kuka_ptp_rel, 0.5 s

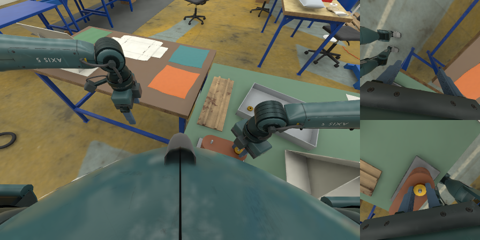R joints 86 60 -115 133 -112 71 -38, 299 -216 945, 0 0 -100, -90 -43 0, 27. L joints 100 44 -109 113 -88 76 -20, 414 166 1034, 0 0 -100, 100 4 0, 86. Torso joints 503. Base. Head 0 55. Camera 101 0 1420, 57 0 -82, 0 -100 0

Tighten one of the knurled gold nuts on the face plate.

R: PTP_REL {A1 -1.61, A2 0.57, A3 1.89, A4 -0.22, A5 -0.01, A6 0.40, A7 12.31}
R: GRIP(0.0)
L: PTP_REL {A1 -0.03, A2 -0.01, A3 0.00, A4 -0.09, A5 0.02, A6 -0.01, A7 -0.08}
